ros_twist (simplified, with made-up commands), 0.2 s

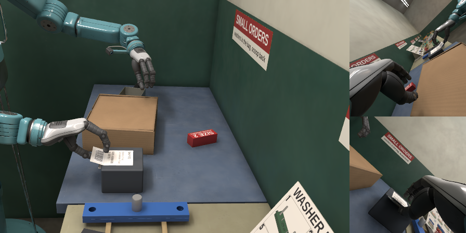R 398 -275 91, 66 -7 -74, 74 -9 67, 27, tips 15 26 124, 21 68 125, 4 68 125. L 571 54 142, 12 -45 -89, -24 85 -46, 35, tips 16 -22 124, 21 -72 125, 4 -72 125. Base. Camera 372 -1062 561, 24 87 -42, 97 -24 7

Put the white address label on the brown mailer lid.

right_twist: {linear: {x: -0.008, y: -0.002, z: 0.000}, angular: {x: 0.00, y: 0.00, z: 0.00}}
right_gripper: {position: 0.020}
right_thumb: {thumb_x: 0.000, thumb_y: 0.008, thumb_z: 0.000}
right_index: {index_x: 0.000, index_y: -0.008, index_z: 0.000}
right_middle: {middle_x: 0.000, middle_y: -0.009, middle_z: 0.000}
left_twist: {linear: {x: 0.000, y: 0.000, z: 0.000}, angular: {x: 0.00, y: 0.00, z: 0.00}}
left_gripper: {position: 0.036}
left_thumb: {thumb_x: 0.000, thumb_y: 0.000, thumb_z: 0.000}
left_index: {index_x: 0.000, index_y: 0.000, index_z: 0.000}
left_middle: {middle_x: 0.000, middle_y: 0.000, middle_z: 0.000}
cmd_vel: {linear: {x: 0.000, y: 0.000}, angular: {z: 0.00}}
